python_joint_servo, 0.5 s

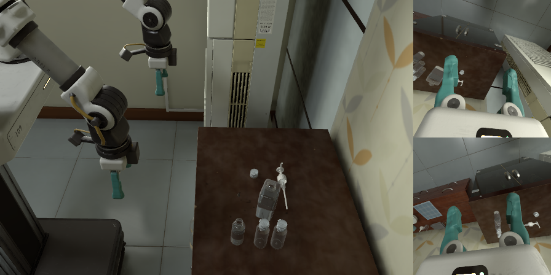R joints 3 22 -6 117 3 41 -11, 422 -233 276, 0 0 -100, 0 100 0, 72. L joints -14 28 0 99 0 53 14, 479 77 314, 0 0 -100, 0 100 0, 72. Torso joints 775. Camera 605 -730 870, 0 73 -69, 100 1 1
right.servo_j([0.052, 0.380, -0.106, 2.042, 0.060, 0.723, -0.196])
right.gripper.move(0.072)
left.servo_j([-0.237, 0.489, 0.001, 1.720, -0.001, 0.933, 0.238])
left.gripper.move(0.072)
torso.move(0.775)

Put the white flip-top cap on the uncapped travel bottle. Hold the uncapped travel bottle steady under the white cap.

right.servo_j([0.052, 0.388, -0.107, 2.044, 0.062, 0.713, -0.198])
left.servo_j([-0.233, 0.496, 0.006, 1.724, -0.004, 0.922, 0.241])
torso.move(0.723)
